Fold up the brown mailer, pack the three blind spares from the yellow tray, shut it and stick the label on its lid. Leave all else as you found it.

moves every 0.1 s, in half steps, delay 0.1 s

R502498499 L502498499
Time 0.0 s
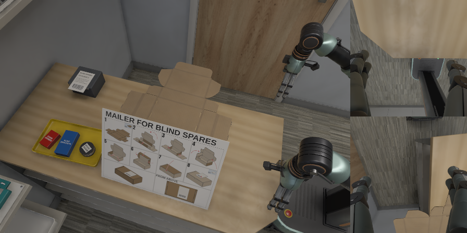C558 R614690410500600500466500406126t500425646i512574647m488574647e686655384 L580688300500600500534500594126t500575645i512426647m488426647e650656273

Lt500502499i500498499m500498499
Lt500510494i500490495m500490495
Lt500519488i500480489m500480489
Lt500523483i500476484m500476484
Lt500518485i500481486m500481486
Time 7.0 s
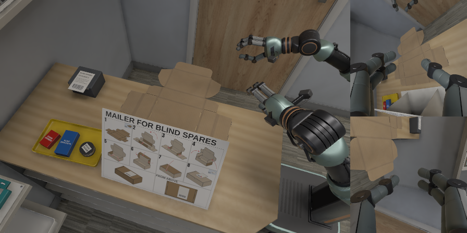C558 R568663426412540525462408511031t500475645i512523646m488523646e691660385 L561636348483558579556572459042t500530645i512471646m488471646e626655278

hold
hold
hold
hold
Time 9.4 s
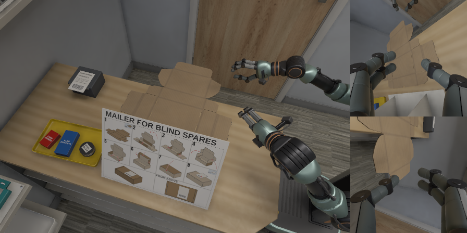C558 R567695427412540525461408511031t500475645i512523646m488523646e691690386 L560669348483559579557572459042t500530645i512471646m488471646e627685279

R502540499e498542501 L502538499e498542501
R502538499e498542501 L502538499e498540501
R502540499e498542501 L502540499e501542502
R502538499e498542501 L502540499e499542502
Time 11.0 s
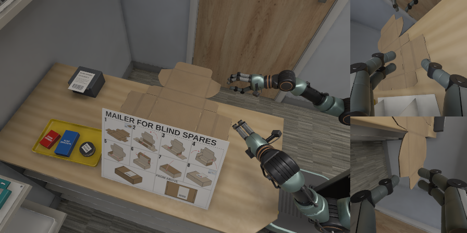C558 R564718427412542523459409511030t500476645i512523646m488523646e687711388 L560688348483559579557572459042t500530645i512471646m488471646e625705279

R453522511499496498500t500508498i500493499m500493499
R459506510t500500501i500500501m500500501
R463500509t500507498i500494499m500494499
R478498504t500497502i500501501m500501501
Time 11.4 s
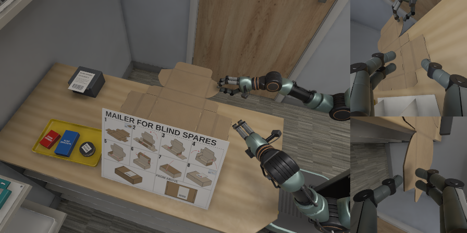C558 R555723429412543521458410510019t500482644i512519646m488519646e681710391 L560688348483559579557572459042t500530645i512471646m488471646e626705279

hold
R502498499
Rt500501500i500499500m500499500
Rt500505498i500497499m500497499
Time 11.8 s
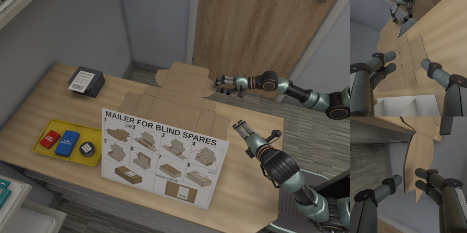C558 R552723430412543521458410510022t500480646i512519647m488519647e678710392 L560688348483559579557572459042t500530645i512471646m488471646e626705279

Rt500504500i500496500m500496500
Rt500505498i500497499m500497499
Rt500510496i500492497m500492497
R502498499t500517492i500487495m500487495
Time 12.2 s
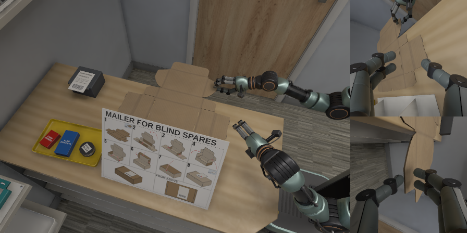C558 R552724430412543521458410510014t500484645i512515646m488515646e678710392 L560688348483559579557572459042t500530645i512471646m488471646e626705279

Rt500511496i500492497m500492497
Rt500511495i500492497m500492497
Rt500511495i500491497m500491497
Rt500512494i500490496m500490496
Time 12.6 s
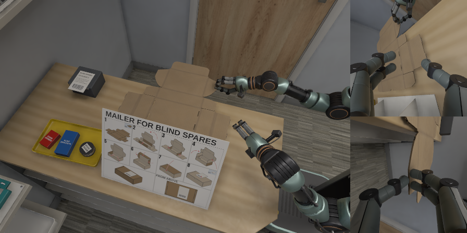C558 R552724430412543521458410510000t500492642i512510644m488509644e678710392 L560688348483559579557572459042t500530645i512471646m488471646e626705279

Rt500514493i500488495m500488495
Ri500488495
hold
Rt500514493i500488495
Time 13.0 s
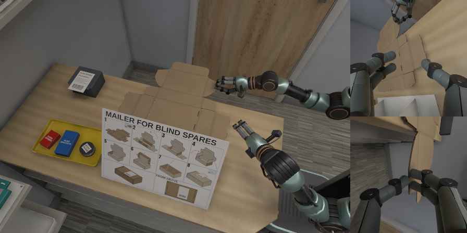C558 R552724430412543521458410510000t500493642i512509644m488509644e678710392 L560688348483559579557572459042t500530645i512471646m488471646e626705279

Rm500488495
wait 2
R513496502499498498500
R529494506499494498500
R551494510500488500500 L502498499
R568494513500482500500
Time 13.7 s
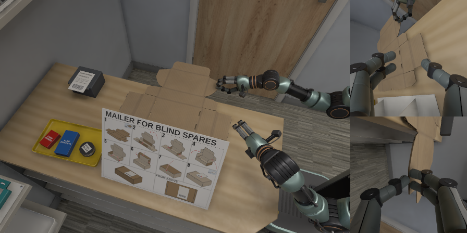C558 R556723431412544518457410509000t500493642i512509644m488508644e684711396 L560688348483559579557572459042t500530645i512471646m488471646e626705279

R579494514500478500500t500515492i500487494m500488495
R584496515500476500500
R586498515500474500500
R586498515500472500500
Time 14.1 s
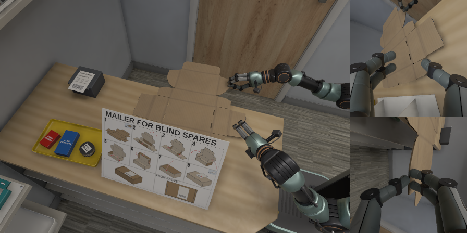C558 R572723433410544504456410502000t500493642i512509644m488508644e704707414 L560688348483559579557572459042t500530645i512471646m488471646e625705279

R583498513500472500500
R579498513500474500500
R567498510500476500500
R549496504500482500500
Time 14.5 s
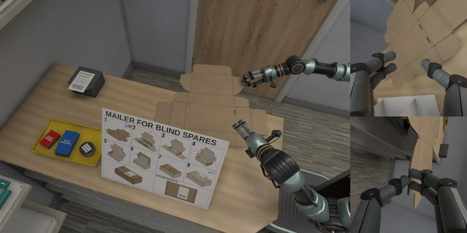C558 R588723436411544489456410494000t500493642i512509644m488508644e718696431 L560688348483559579557572459042t500530645i512471646m488471646e625705279

R528496502498490501500
R510498499
R502498499500498500500
hold
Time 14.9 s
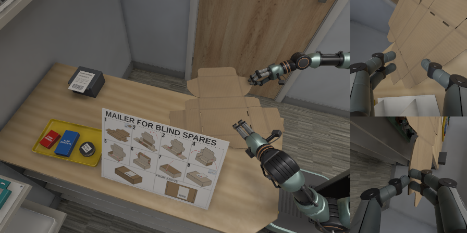C558 R594722436412544481457410491000t500493642i512509644m488508644e724687439 L560688348483559579557572459042t500530645i512471646m488471646e625705279

hold
R501498498
hold
R508498498500498500500
R516498497500494500500
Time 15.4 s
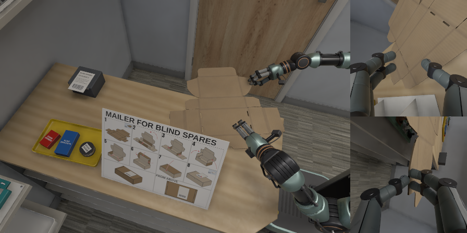C558 R595722436412544480457410491000t500493642i512509644m488508644e725687440 L560688348483559579557572459042t500530645i512471646m488471646e625705279

R523500500500490500500
R529500500500490500500
R529498500500490500500
R526498497500488500500
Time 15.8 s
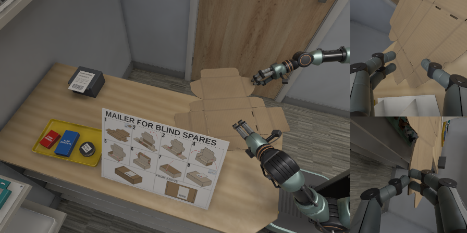C558 R600723436414544475458410488000t500493642i512509644m488508644e728679446 L560688348483559579557572459042t500530645i512471646m488471646e625705279

R529498498500488500500
R533496499500486500500
R537498498500486500500
R537498500500486500500
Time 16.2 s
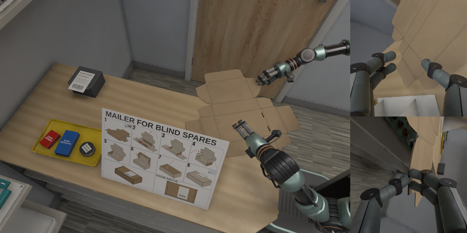C558 R606723436416544467459410484000t500493642i512509644m488508644e729671451 L560688348483559579557572459042t500530645i512471646m488471646e625705279

R537498500500484500500
R535496500500484500500
R533496499500484500500
R527496498500484500500
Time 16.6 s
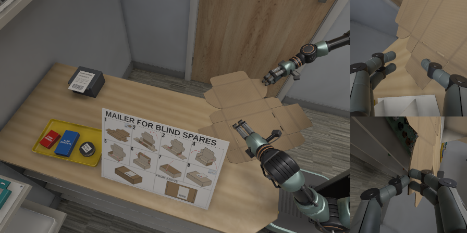C558 R614723436421544457461410480000t500493642i512509644m488508644e727654460 L560688348483559579557572459042t500530645i512471646m488471646e625705279

R520494496501484502500
R511494495501484502500
R503494495500484500500
R494496495500484500500
